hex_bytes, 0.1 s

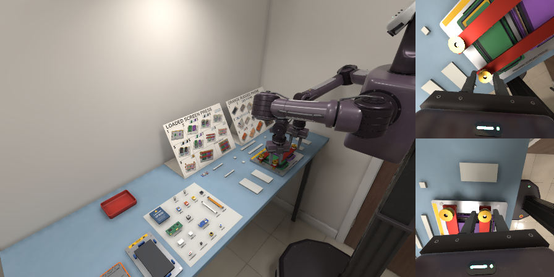R 506 712 1103, 0 100 0, 79 0 -61, 38. L 351 710 945, 0 100 0, 100 0 5, 38. Base. Camera 774, -1 51 86, 100 1 0

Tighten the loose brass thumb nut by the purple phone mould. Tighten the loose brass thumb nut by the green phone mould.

8008068037FF805569A737F97FC7FE7FD7FE540A82800800800
